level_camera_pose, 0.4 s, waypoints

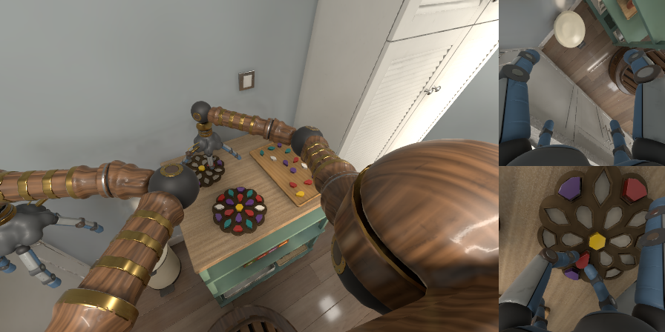R -186 679 669, 0 100 -1, -20 1 98, 21, tips 0 -20 179, 141 0 162, 0 21 179, -139 0 163. L -580 589 225, 0 100 0, 85 0 53, 195, tips 0 110 179, 110 0 179, 0 -110 179, -110 0 179. Base. Head -32 46. Camera 709, 0 72 69, 100 0 0
R453670417500600499480501598021t500500500i500500500m500500500r500500500 L355647306500600500585500553195t500500500i500500500m500500500r500500500 B500500500 E500500

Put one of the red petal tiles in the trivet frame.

R453670418500600499480501598018t500501499m500499499
